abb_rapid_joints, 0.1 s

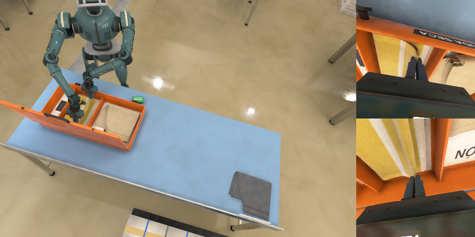R joints 87 18 -118 50 -94 55 -114, 670 -231 87, 33 -17 -93, 46 89 0, 4. L joints 83 -7 -107 72 80 -66 55, 458 -121 87, 16 -9 -98, 46 89 -1, 4. Torso joints 448. Base. Camera 1516 138 1599, -45 22 -87, 21 97 14
T_ROB_R: MoveAbsJ [86.7,18.3,-118.1,49.6,-94.5,55.5,-113.6], vmax, fine, tool0;
T_ROB_R: g_MoveTo 4.0;
T_ROB_L: MoveAbsJ [83.4,-6.6,-107.1,71.5,80.2,-66.1,55.1], vmax, fine, tool0;
T_ROB_L: g_MoveTo 4.0;
Set_torso [448.4];
Set_base [0.0,0.0,0.0];

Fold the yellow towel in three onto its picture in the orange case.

T_ROB_R: MoveAbsJ [84.4,16.0,-117.9,45.9,-94.4,54.4,-114.4], vmax, fine, tool0;
T_ROB_R: g_MoveTo 1.5;
T_ROB_L: MoveAbsJ [81.8,-6.0,-107.7,70.2,79.7,-65.3,53.8], vmax, fine, tool0;
T_ROB_L: g_MoveTo 0.7;
Set_base [0.0,0.1,0.0];
